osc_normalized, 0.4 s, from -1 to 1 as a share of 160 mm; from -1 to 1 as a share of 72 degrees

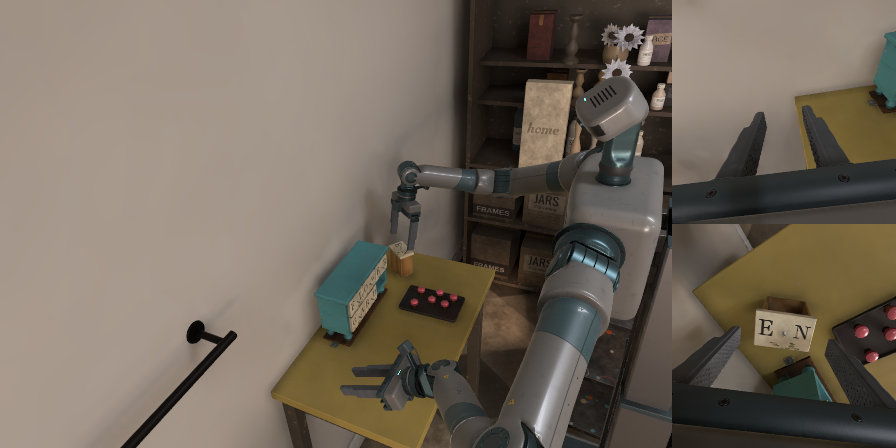R 685 -279 144, 9 12 -99, -79 61 0, 112. L 512 430 230, 90 0 -43, 0 -100 0, 48. Base. Camera 54 1116 1199, 46 -71 -53, -87 -48 -11

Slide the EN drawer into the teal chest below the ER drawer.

[0.001, -0.009, 0.000, 0.000, 0.000, 0.000, -0.75, 0.004, -0.009, 0.003, 0.000, 0.000, 0.000, 0.25, 0.000, 0.000, 0.000]
